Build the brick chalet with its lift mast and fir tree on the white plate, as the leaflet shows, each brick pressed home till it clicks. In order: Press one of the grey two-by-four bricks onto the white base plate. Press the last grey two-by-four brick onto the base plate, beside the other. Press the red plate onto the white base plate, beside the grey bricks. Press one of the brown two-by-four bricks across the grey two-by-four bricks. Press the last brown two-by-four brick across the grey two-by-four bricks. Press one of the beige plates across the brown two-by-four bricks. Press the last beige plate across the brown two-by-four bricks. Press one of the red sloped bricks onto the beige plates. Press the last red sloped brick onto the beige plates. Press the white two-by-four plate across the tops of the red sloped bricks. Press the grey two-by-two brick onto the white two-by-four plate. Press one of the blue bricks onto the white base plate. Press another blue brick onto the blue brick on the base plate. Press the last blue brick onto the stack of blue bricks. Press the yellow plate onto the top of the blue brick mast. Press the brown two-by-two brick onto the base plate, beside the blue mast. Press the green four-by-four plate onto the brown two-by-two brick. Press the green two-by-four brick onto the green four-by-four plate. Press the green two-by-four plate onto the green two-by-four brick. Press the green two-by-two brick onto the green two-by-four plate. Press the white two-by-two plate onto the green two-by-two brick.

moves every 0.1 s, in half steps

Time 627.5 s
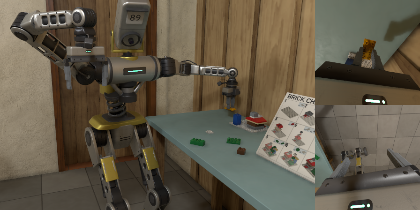C513 R443540486500600500416500445110e381492523 L613605680500600501583499555025e543547695

L510472407498514501500
L511472409500514500500
L510474413500514500500
L508486424500512500500e537500478
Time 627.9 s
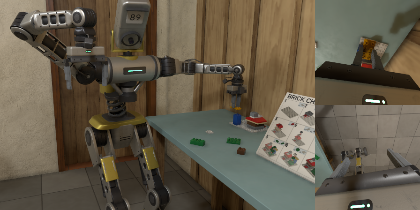C513 R443540486500600500416500445110e381491522 L616598660500600500589500546025e551544691

L506498442500510500500
L505510468
L501518491
L500516500
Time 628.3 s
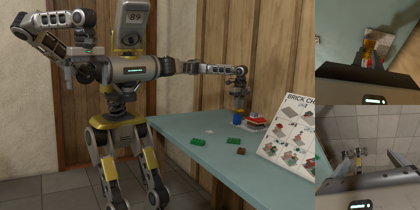C513 R443540486500600500416500445110e381491522 L617600651500600501591500542025e555545688

L501510502
hold
L500502500
hold
hold
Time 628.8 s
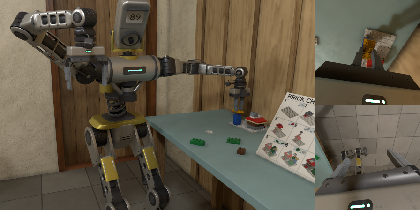C513 R443540486500600500416500445110e381491522 L617601652500600500591500542025e555545688

hold
L497508499498498501500
L497516497
L497514499500498500500
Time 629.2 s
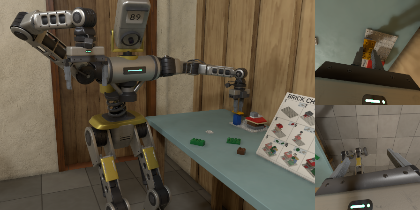C513 R443540486500600500416500445110e381491522 L616604651500600500590500543025e555545689

L499508498
L500506500
L500508500
L500518500
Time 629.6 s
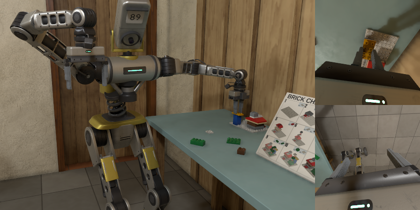C513 R443540486500600500416500445110e381491522 L616605651500600500590500543025e555545688

L500526500
L500530500
L500528500
L500530500
hold
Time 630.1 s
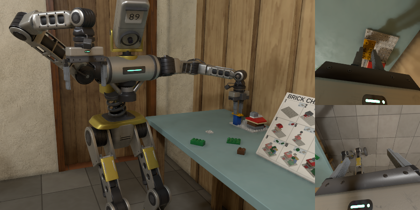C513 R442541486501600500416500445110e381491522 L616606651501600500590499543025e555544688

hold
L500514500
L500502500499500503510e498510501
L500498500499500503507e498508501
hold
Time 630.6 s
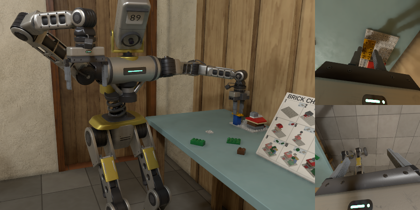C513 R443540486500600500416500445110e381492522 L616606651500600500590500543032e555546688

hold
L499496498
L498482494
L496468484499504498500
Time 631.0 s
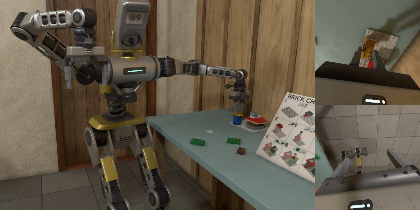C513 R443540486500600500416500445110e381492523 L616604651499600500590501543032e555545688

L490476450499514498500
L481490415500522500497
L477502398501526502500
L476508396500526500500
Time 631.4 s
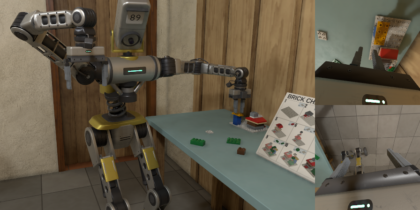C513 R443540486500600500416500445110e381492522 L613601635500600500596500529029e560543684

L477512398500526500500
L479512397498526501500
L479514397498526501500
L477514398500526500500
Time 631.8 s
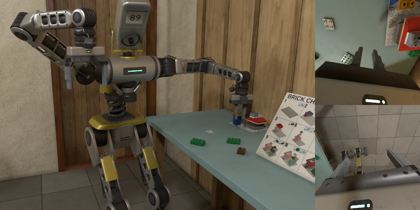C513 R443540486500600500416500445110e381492522 L608604612500600500600500510029e571540673

L476514396500526500500
L477514398498526501500
L479514397498526501500
Re502500499 L479514397500526500500e537486410
